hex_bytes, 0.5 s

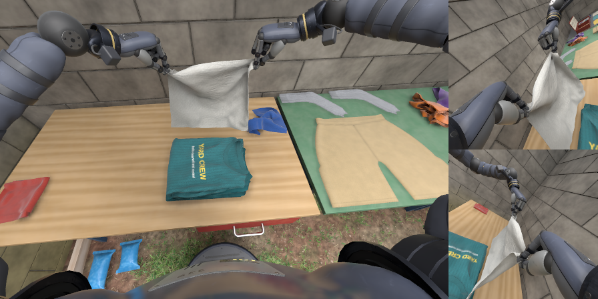R 97 281 513, -38 92 8, -90 -39 19, 0, tips 9 42 124, 18 46 124, 6 45 63, -10 43 56, -22 42 51. L -176 281 486, 27 92 30, -61 40 -68, 0, tips 13 -42 125, 18 -51 126, 6 -45 63, -10 -43 56, -22 -42 51. Base. Head -5 55. Camera 1496, 0 82 57, 100 0 0

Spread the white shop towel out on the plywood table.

AB377E7D17CA8D962BFFF8008008008008008008008008008008008008008008009CF9EE731825966B2EFFF8018138087FE7F3812800800800800800800800800800800800800800800
